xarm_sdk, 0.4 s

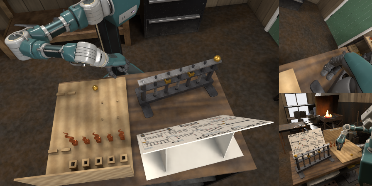R 342 -268 146, 15 3 -99, 8 100 4, 40, tips 15 19 124, 24 74 125, 6 74 126, -10 40 66, -21 39 59. Base. Camera 799 -569 823, -39 36 -85, 72 70 -4
arm.set_servo_cartesian([341.9, -268.2, 146.0, 177.8, 8.5, 174.9])
arm.set_gripper_position(353)
arm.move_thumb(14.9, 19.4, 124.0)
arm.move_index(23.9, 74.3, 125.3)
arm.move_middle(6.3, 74.1, 125.5)
arm.move_ring(-10.2, 39.9, 65.8)
arm.move_little(-21.2, 39.4, 59.1)
base.move(0.0, 0.0, 0.0)

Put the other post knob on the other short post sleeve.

arm.set_servo_cartesian([276.7, -334.2, 104.8, 179.1, 9.3, 195.6])
arm.set_gripper_position(354)
arm.move_thumb(15.0, 19.3, 124.0)
arm.move_index(23.6, 75.0, 125.2)
arm.move_middle(5.8, 74.1, 125.3)
arm.move_ring(-10.3, 39.8, 65.8)
arm.move_little(-20.9, 39.4, 59.2)
